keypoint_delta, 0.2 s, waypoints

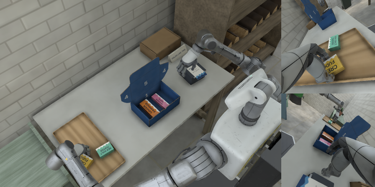R 232 1221 1048, 0 100 0, -84 0 -54, 60, tips 12 13 134, 24 89 135, 6 89 135, -12 90 131. L -367 1342 556, 0 100 0, -51 0 -86, 52, tips 13 -15 134, 25 -83 135, 7 -83 135, -11 -84 131. Base. Camera 2173, -4 81 59, 100 4 0

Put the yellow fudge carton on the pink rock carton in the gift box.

R500500500t500500501i500499501m500500500r500500500 L500500500508500514491500485t501489498i500507499m500506499r500501500 B500500500
